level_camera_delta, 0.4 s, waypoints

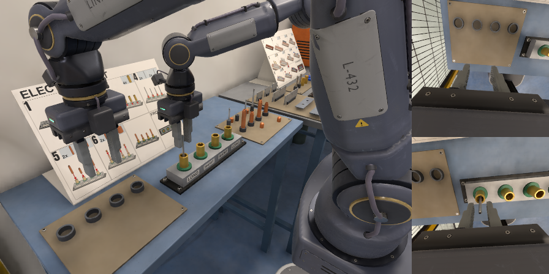R -60 329 550, 0 100 0, 63 0 77, 24. L -187 265 364, 0 100 0, 63 0 77, 42. Base. Camera 448, 0 50 86, 100 0 0

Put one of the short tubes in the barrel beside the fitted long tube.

R500491500500500500502 L500500500500500500500 B500500500
